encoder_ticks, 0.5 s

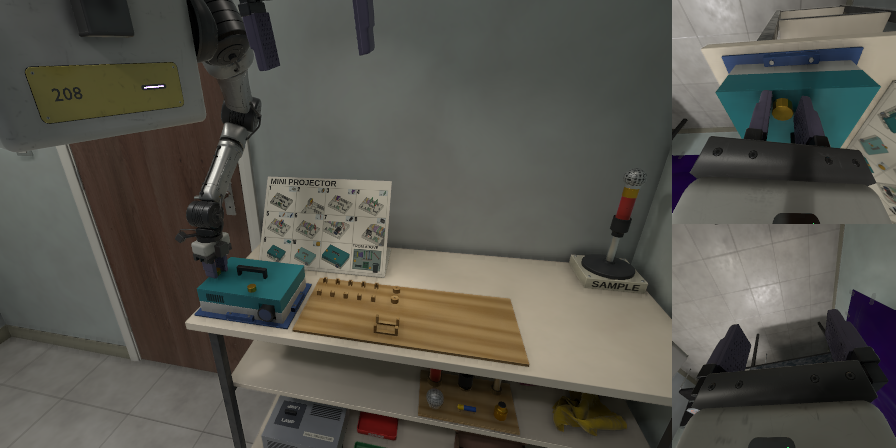R joints 100 14 -81 104 -81 91 -23, 437 51 651, 5 14 -99, 91 40 11, 94. L joints -56 39 -44 108 -25 -48 80, -139 240 99, 0 0 -100, -15 99 0, 30. Torso joints 692. Base. Camera 702 -264 640, -56 72 -41, 80 60 -4
3182,2207,1126,3229,1122,3079,1790,94,1415,2495,1549,3275,1762,1499,2960,30,692,0,0,2048

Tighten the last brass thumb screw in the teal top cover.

3182,2207,1126,3229,1122,3079,1791,94,1414,2496,1549,3275,1762,1503,2961,16,692,0,0,2048
